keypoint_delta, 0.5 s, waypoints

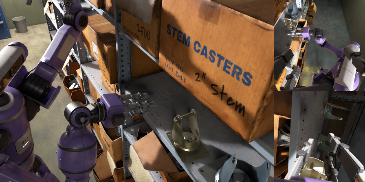R 28 567 659, 86 25 45, 23 -97 11, 36. L -292 264 824, 31 61 -73, -73 -34 -59, 128. Camera 643, 0 60 80, 100 0 0

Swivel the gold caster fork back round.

R552493475546442408521438396 L500500500
